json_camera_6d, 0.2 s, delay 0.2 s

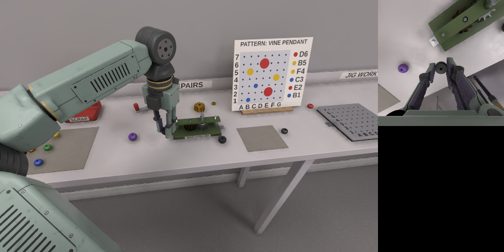R -74 7 561, 0 75 66, 91 28 -32, 25. Camera 444, 0 -76 -66
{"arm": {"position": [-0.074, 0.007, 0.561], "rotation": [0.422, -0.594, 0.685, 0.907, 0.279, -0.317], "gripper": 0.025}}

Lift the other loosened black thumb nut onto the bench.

{"arm": {"position": [-0.077, 0.043, 0.586], "rotation": [0.609, -0.521, 0.598, 0.794, 0.401, -0.458], "gripper": 0.000}}
